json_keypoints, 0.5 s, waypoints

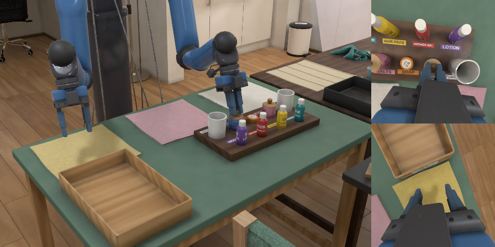R 416 -378 877, 33 -6 -94, -18 -98 0, 60. L 555 117 852, 34 -2 -94, -9 -100 -1, 15. Base. Camera 1490 -761 1458, -72 52 -46, 59 81 -1
{"right": {"points": [376.6, -369.9, 990.0, 423.7, -338.2, 876.9, 409.2, -416.9, 877.2]}, "left": {"points": [514.7, 120.1, 964.5, 553.6, 99.5, 851.4, 556.7, 134.8, 851.6]}, "base": [0.0, 0.0, 0.000]}

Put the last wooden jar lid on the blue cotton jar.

{"right": {"points": [376.5, -369.8, 990.0, 423.7, -338.1, 877.0, 409.1, -416.8, 877.2]}, "left": {"points": [514.8, 120.0, 964.2, 552.7, 89.0, 851.1, 557.8, 145.2, 851.4]}}
